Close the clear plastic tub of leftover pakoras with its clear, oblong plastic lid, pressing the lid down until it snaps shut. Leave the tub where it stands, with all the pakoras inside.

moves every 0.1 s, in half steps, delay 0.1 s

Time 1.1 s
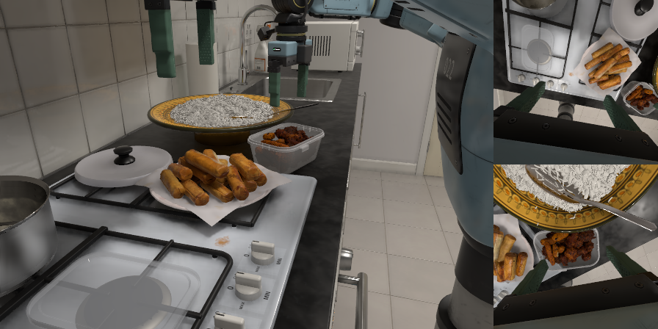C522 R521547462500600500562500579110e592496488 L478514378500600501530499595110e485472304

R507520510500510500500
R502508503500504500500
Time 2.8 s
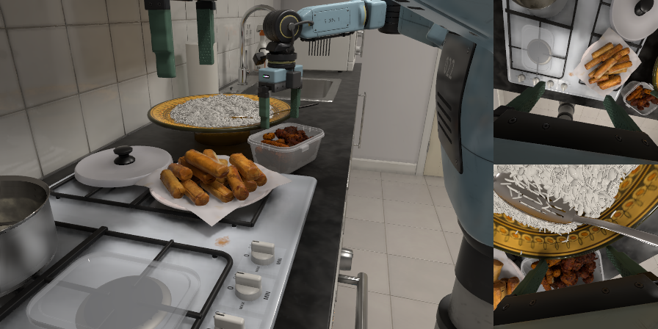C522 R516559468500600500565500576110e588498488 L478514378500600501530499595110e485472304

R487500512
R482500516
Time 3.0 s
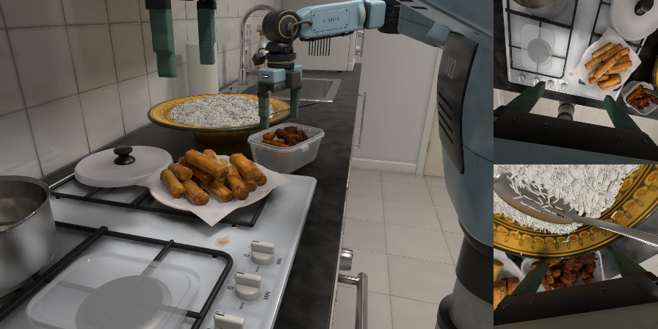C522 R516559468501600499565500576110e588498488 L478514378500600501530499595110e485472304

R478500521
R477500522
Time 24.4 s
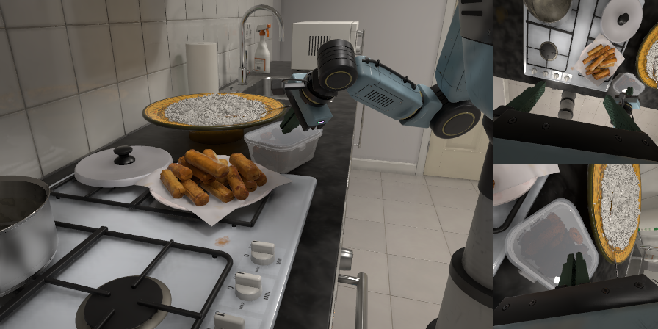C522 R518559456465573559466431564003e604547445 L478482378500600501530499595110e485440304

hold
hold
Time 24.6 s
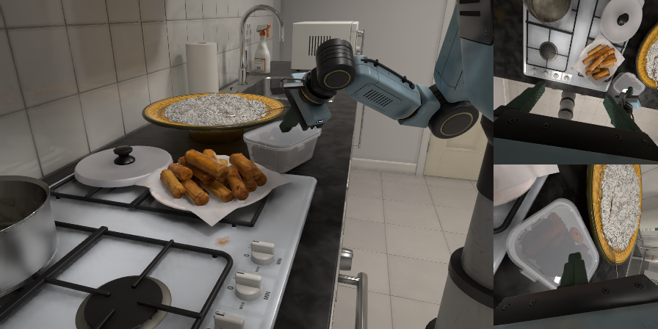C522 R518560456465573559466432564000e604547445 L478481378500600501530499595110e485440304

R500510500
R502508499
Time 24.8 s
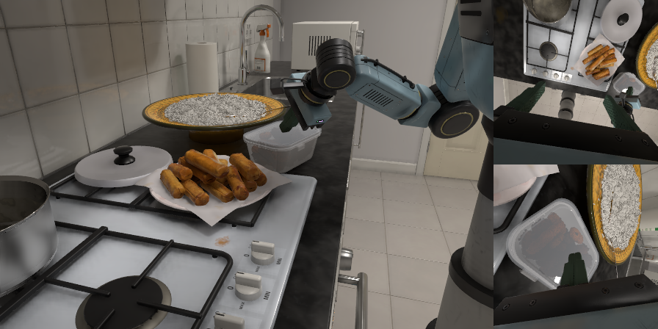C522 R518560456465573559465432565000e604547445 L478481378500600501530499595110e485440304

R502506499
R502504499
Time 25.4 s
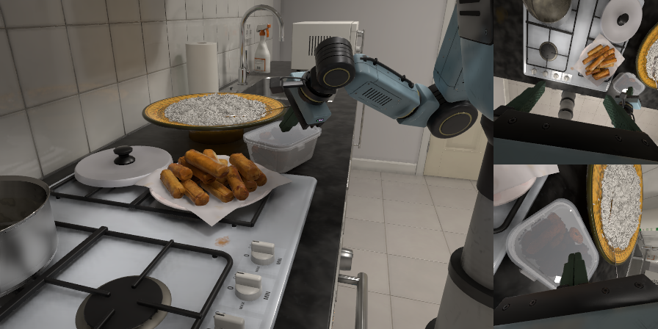C522 R518559456466574558465433565000e603547445 L478481378500600501530499595110e485440304

R500466500504500502500
R498440501508500504500
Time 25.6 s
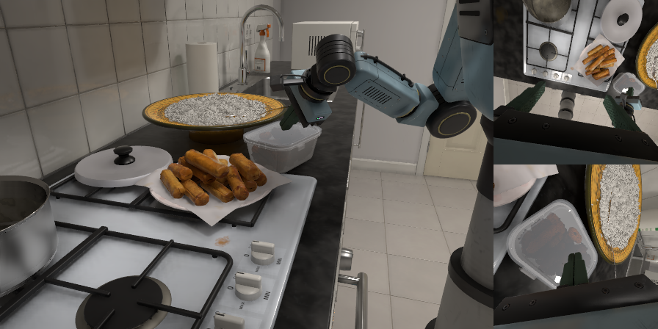C522 R518556456465573559465432564000e602547446 L478481378500600501530499595110e485440304

R498418501511498504540
R495414504515498507540
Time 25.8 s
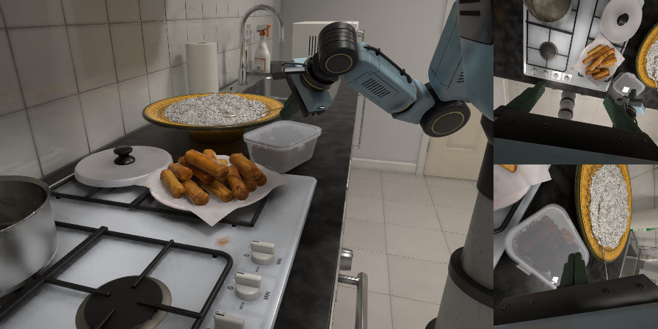C522 R518550456464571561466429562002e600546446 L478481378500600501530499595110e485440304

R495444504511500504540
R497480502506500501540
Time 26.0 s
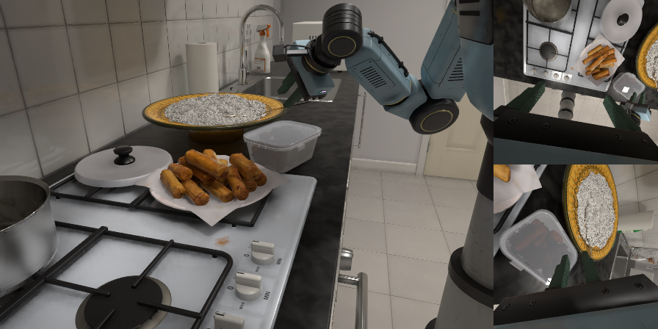C522 R517540457462566564468425558038e594545449 L478481378500600501530499595110e485440304

R498496501502500499540
R500500500500500500540
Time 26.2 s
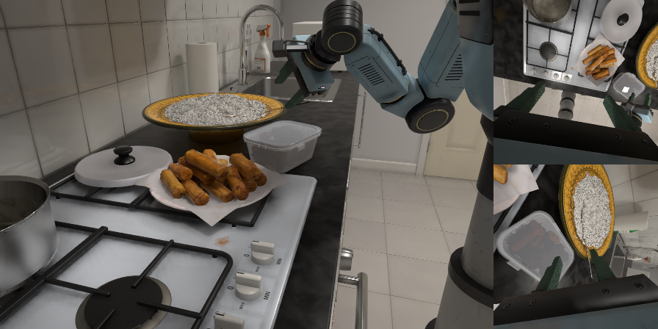C522 R517540457462566565467425557067e593545449 L478481378500600501530499595110e485440304

R500502500500500500540
R500502500500500500528
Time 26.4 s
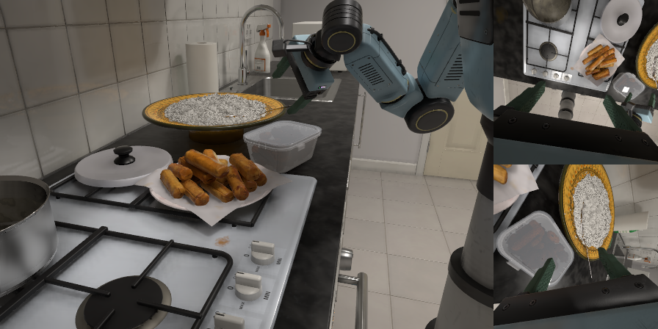C522 R517540457462566565467425557096e594545449 L478481378500600501530499595110e485440304

hold
hold
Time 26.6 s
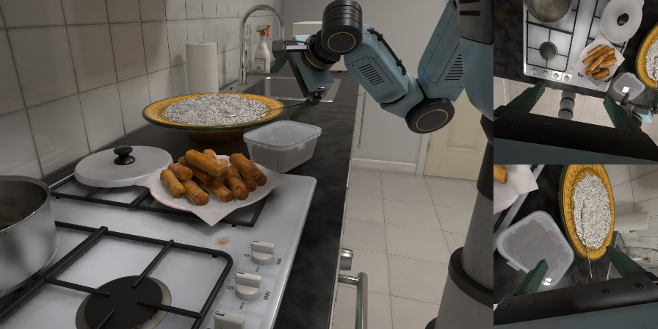C522 R517540457462566565467425557110e594545449 L478481378500600501530499595110e485440304

hold
R493496488504498502500
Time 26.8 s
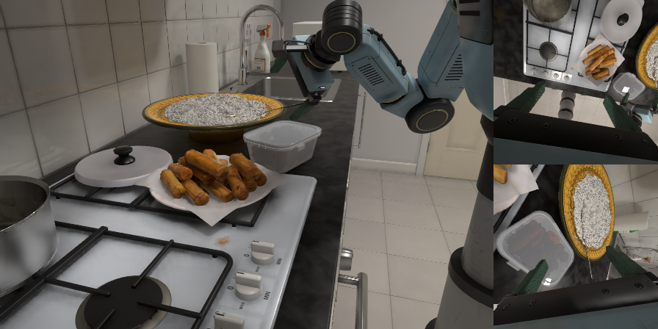C522 R517540457462566565467425557110e594545449 L478481378500600501530499595110e485440304

R481490471506494505500
R469482451510488507500e472518466
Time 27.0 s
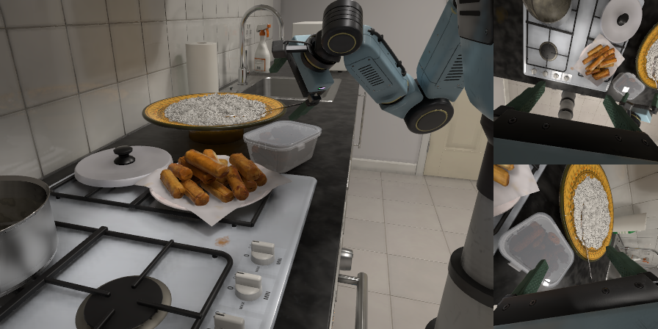C522 R515539454460564566468423555110e592546448 L478481378500600501530499595110e485440304

R463474436515484511500e469530438
R460470425517482513500e474534420
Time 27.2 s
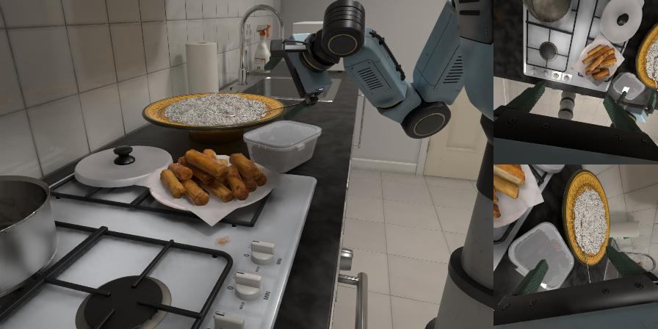C522 R511536447453558566467419549110e588549442 L478481378500600501530499595110e485440304

R460468425517482513500e479532411
R459470428517482513500e485526412
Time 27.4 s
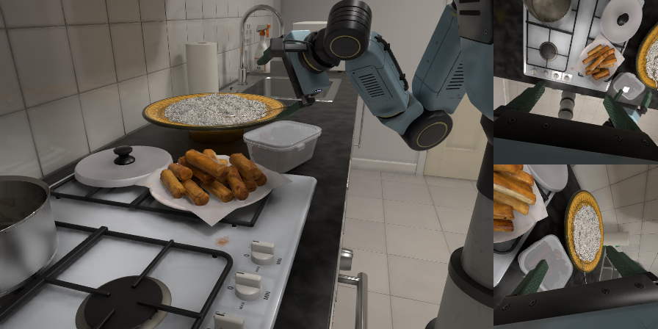C522 R508533441448554566468416543110e587551437 L478481378500600501530499595110e485440304

R461472430517482513500e489520421 L500502500
R469478444513486511500e497512435
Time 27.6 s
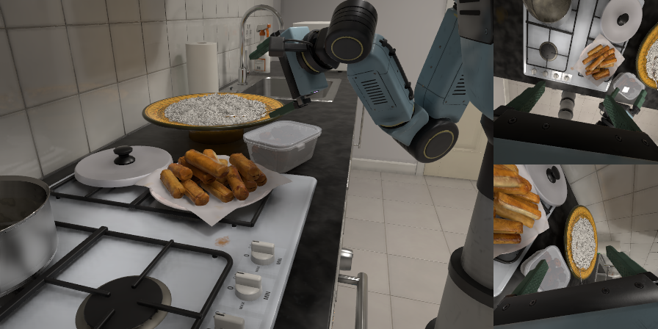C522 R504530433441547566469412535110e585554427 L478482378500600501530499595110e485440304

R480486463508492507500e502506452
R490494483505496504500e503504473
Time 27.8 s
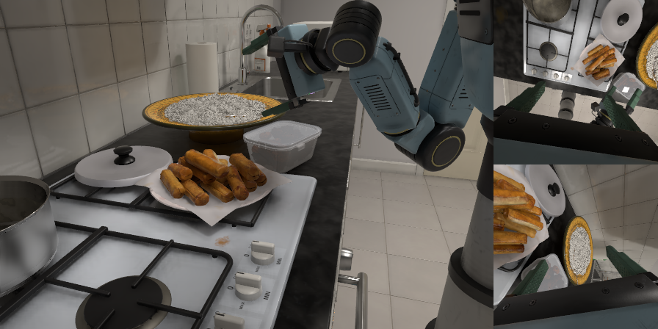C522 R500528427437541565471409530110e584555418 L478482378500600501530499595110e485440304

R496498495501498502500
hold
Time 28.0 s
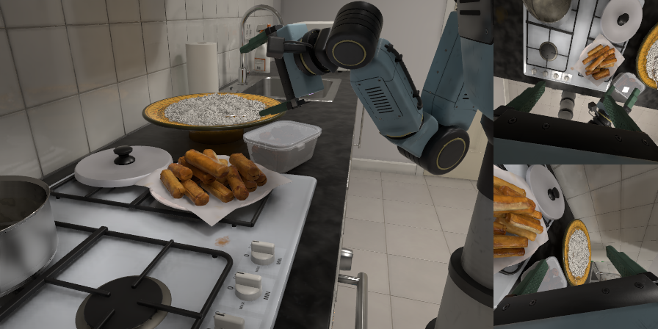C522 R500527426436540565472409529110e584556416 L478482378500600501530499595110e485440304

hold
hold
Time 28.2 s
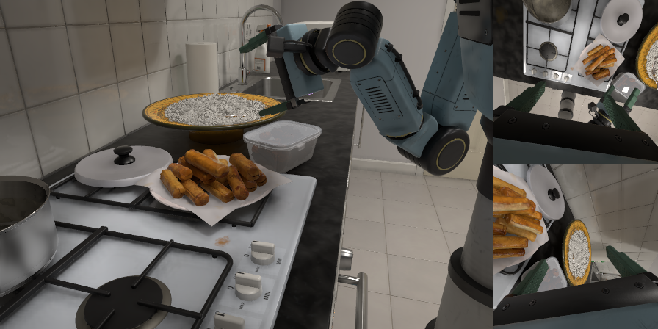C522 R500527426436541565472409529110e584556416 L478482378500600501530499595110e485440304

hold
hold
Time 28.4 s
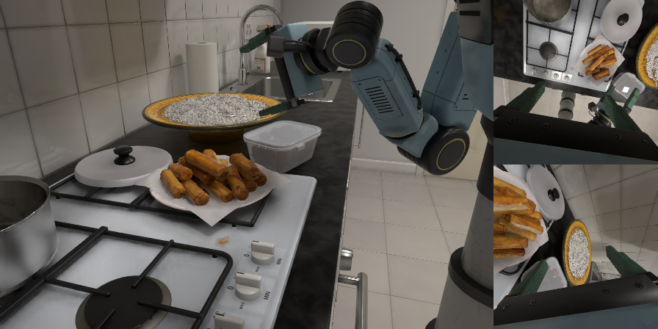C522 R500527426436541565472409529110e584556416 L478482378500600501530499595110e485440304

hold
hold
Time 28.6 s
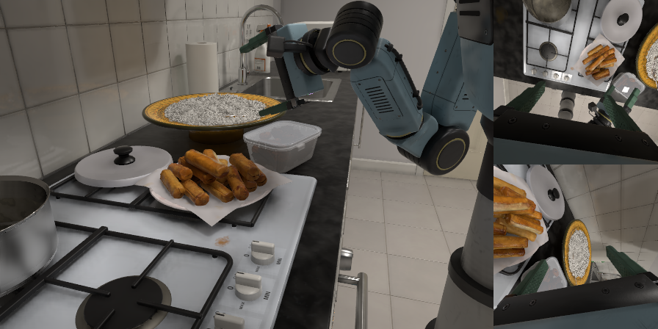C522 R500527426436541565472409529110e584556416 L478482378500600501530499595110e485440304

hold
hold
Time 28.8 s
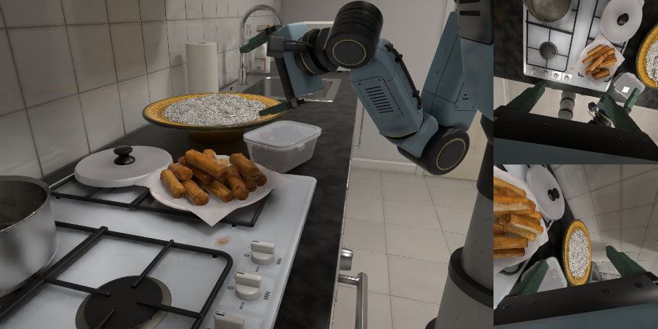C522 R500527426436541565472409529110e584556416 L478482378500600501530499595110e485440304

done
